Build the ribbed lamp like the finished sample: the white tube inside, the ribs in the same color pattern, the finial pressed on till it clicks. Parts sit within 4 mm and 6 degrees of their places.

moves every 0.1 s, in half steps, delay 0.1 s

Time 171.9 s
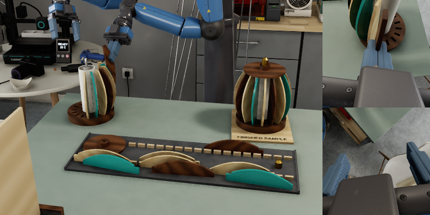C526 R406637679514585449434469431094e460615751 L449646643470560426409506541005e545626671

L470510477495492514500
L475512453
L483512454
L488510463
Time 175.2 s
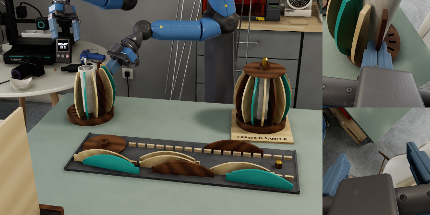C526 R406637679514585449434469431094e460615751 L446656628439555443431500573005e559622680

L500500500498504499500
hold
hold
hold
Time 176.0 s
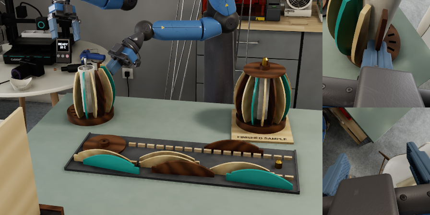C526 R406637679514585449434469431094e460615751 L446656627438555444433500574005e560622681

hold
hold
hold
hold
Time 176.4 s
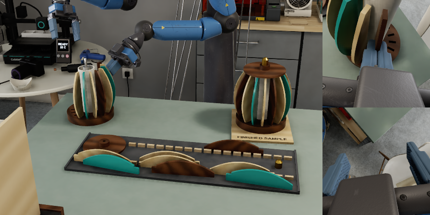C526 R406637679514585449434469431094e460615751 L446656627438555444433500574012e560622681

hold
hold
L508490509
L523478520500500500496
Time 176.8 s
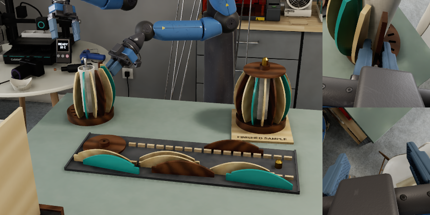C526 R406637679514585449434469431094e460615751 L446657627437555445434500575017e560622681

L533470523499500494500
L538466516503502487500
L534470501505504476500
L528478484506504469500
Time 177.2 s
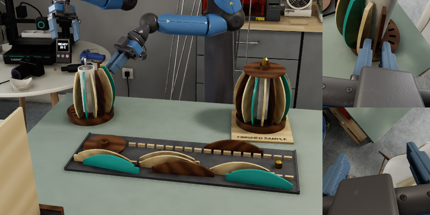C526 R406637679514585449434469431094e460615751 L453651631440558445434503575017e566620681

L522484471507506465500
L520486467506506462500
L522486461505506464500
L523488454507506465500
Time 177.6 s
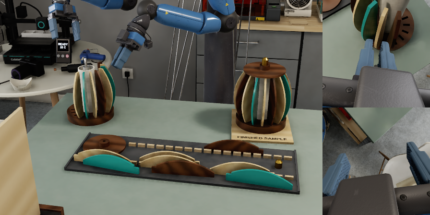C526 R406637679514585449434469431094e460615751 L458646626454574451440515579013e557623683

L521492446507508465500
L522496436507510465500
L522500426508510463500
L522502416510512465500
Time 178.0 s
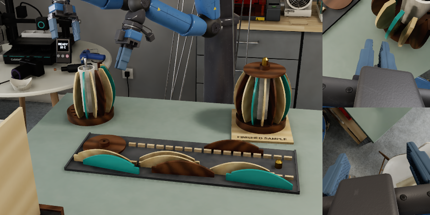C526 R406637679514585449434469431094e460615751 L463645614473586458451525583013e541626679

L522502409508514466500
L525504405508514466500
L529504404510514467500
L531504400509514469500
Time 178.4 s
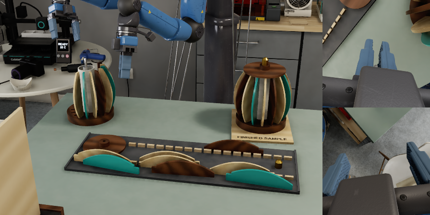C526 R406637679514585449434469431094e460615751 L468645595493594466467530590013e524626665

L534504400509516469500
L534502400510516467500
L535498401512516469500
L537494402510516470500
